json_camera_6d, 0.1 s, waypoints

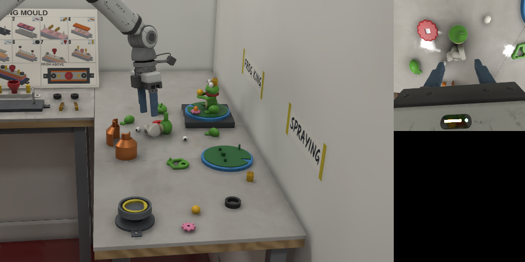R -146 -62 1726, 6 96 26, 53 19 -83, 61. Camera 732, 4 -91 -41
{"arm": {"position": [-0.146, -0.062, 1.726], "rotation": [0.844, -0.186, 0.504, 0.534, 0.185, -0.825], "gripper": 0.061}}

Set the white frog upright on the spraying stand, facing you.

{"arm": {"position": [-0.146, -0.064, 1.739], "rotation": [0.750, -0.248, 0.614, 0.655, 0.143, -0.742], "gripper": 0.061}}
